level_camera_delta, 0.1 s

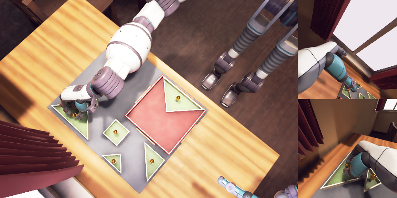R -288 918 174, -21 87 -45, -91 -1 42, 9, tips 22 38 153, 24 79 154, 9 55 92. L 191 663 -127, -88 42 24, 14 -26 96, 119, tips 21 14 152, 30 -130 154, 6 -130 154. Camera 977, 1 97 25, 100 -1 0

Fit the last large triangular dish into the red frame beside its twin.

R500500500500500500497t500503501i500497501m500500501 L500500500i500500500m500500500
